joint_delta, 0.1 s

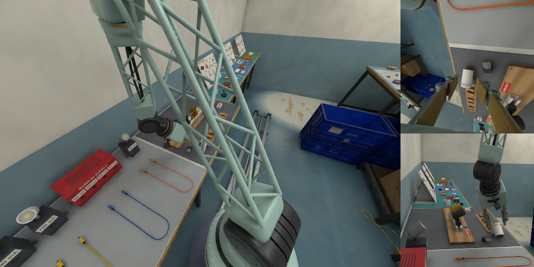R joints -14 33 139 -66 41 -39, 518 -87 109, 0 -62 -79, 90 35 -28, 59. Torso joints 66. Base. Head -32 45. Camera 49 167 716, 60 -38 -70, -53 -85 0

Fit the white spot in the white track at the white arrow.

R505505500496496502500 B500500500 E501500
